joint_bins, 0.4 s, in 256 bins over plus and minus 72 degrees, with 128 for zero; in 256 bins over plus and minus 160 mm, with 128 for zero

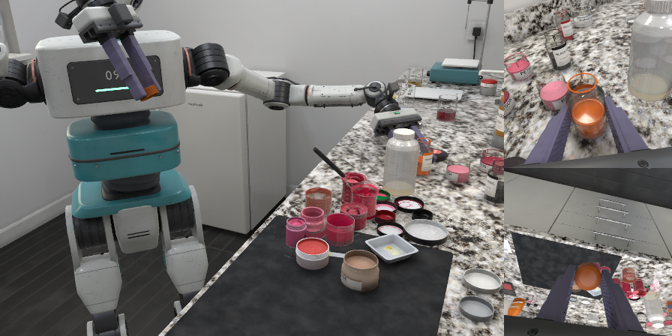R joints 155 21 -106 112 -49 58 36, 348 45 303, 36 35 -87, -74 67 -4, 38. L joints 132 132 -112 78 -68 57 -62, 317 730 39, 88 2 -48, 3 -100 0, 49. Torso joints 370. Camera 1251 -31 508, -88 28 -39, 31 95 -3

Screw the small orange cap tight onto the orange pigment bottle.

128 128 128 128 128 128 128 62 121 125 137 132 129 130 135 81 128
